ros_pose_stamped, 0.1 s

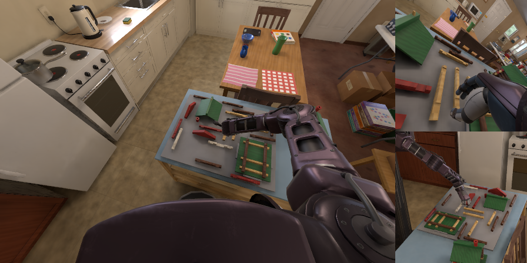R 500 -218 898, -2 3 -100, 68 -73 -4, 26, tips 12 20 105, 20 59 106, 5 59 105, -8 33 55, -18 32 50. Base. Head -2 60. Camera 119 -5 1587, 50 -2 -86, -4 -100 0
pose: {position: {x: 0.4997, y: -0.2182, z: 0.8980}, orientation: {x: -0.931, y: -0.364, z: 0.005, w: 0.017}}
gripper: {position: 0.0264}
thumb: {thumb_x: 0.0122, thumb_y: 0.0196, thumb_z: 0.1046}
index: {index_x: 0.0204, index_y: 0.0586, index_z: 0.1057}
middle: {middle_x: 0.0051, middle_y: 0.0586, middle_z: 0.1054}
ring: {ring_x: -0.0080, ring_y: 0.0333, ring_z: 0.0550}
little: {little_x: -0.0182, little_y: 0.0324, little_z: 0.0500}
base: {forward: 0.0000, left: 0.0000, turn_left: 0.000}
head: {pan: -0.043, tilt: 1.042}

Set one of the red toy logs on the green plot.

pose: {position: {x: 0.5189, y: -0.1910, z: 0.8983}, orientation: {x: -0.896, y: -0.444, z: 0.004, w: 0.012}}
thumb: {thumb_x: 0.0121, thumb_y: 0.0197, thumb_z: 0.1046}
middle: {middle_x: 0.0051, middle_y: 0.0585, middle_z: 0.1054}
ring: {ring_x: -0.0080, ring_y: 0.0333, ring_z: 0.0551}
little: {little_x: -0.0181, little_y: 0.0324, little_z: 0.0501}
